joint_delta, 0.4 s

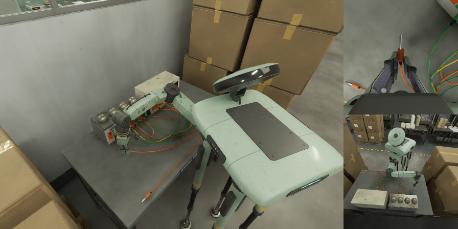R joints -22 110 -84 99 108 -91 59, 364 493 88, 2 5 -100, 90 -44 0, 13. Torso joints 582. Base. Camera -331 499 952, 69 -28 -67, -36 -93 3

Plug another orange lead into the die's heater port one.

R559491502476487483588487 T499 B500500500
